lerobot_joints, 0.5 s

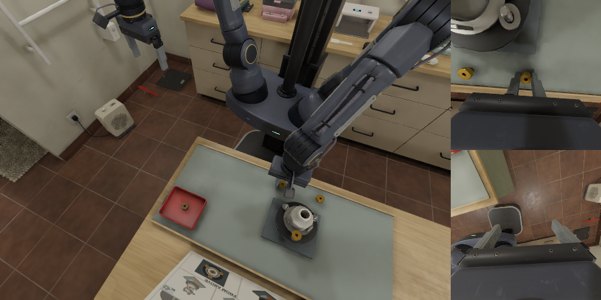R joints 8 1 6 85 -20 92 -3, 381 -337 281, 0 0 -100, 0 -100 0, 110. L joints -18 25 -13 114 -20 45 31, 405 186 31, 0 0 -100, 19 -98 0, 23. Torso joints 473. Base. Camera 722 190 662, -43 -32 -84, -57 82 -2
{"right_j1.pos": 7.8, "right_j2.pos": 1.3, "right_j3.pos": 5.5, "right_j4.pos": 85.3, "right_j5.pos": -20.2, "right_j6.pos": 92.4, "right_j7.pos": -3.3, "right_grip.pos": 100, "left_j1.pos": -17.8, "left_j2.pos": 25.5, "left_j3.pos": -13.3, "left_j4.pos": 114.3, "left_j5.pos": -20.3, "left_j6.pos": 44.8, "left_j7.pos": 31.5, "left_grip.pos": 21, "t1.pos": 473.4, "forward.pos": 0.0, "left.pos": 0.0, "turn_left.pos": 0.0}

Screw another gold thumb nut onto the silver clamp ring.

{"right_j1.pos": 7.8, "right_j2.pos": 1.3, "right_j3.pos": 5.5, "right_j4.pos": 85.3, "right_j5.pos": -20.2, "right_j6.pos": 92.4, "right_j7.pos": -3.3, "right_grip.pos": 100, "left_j1.pos": -20.1, "left_j2.pos": 22.2, "left_j3.pos": -14.3, "left_j4.pos": 112.5, "left_j5.pos": -18.9, "left_j6.pos": 50.0, "left_j7.pos": 36.7, "left_grip.pos": 15, "t1.pos": 473.4, "forward.pos": 0.0, "left.pos": 0.0, "turn_left.pos": 0.0}
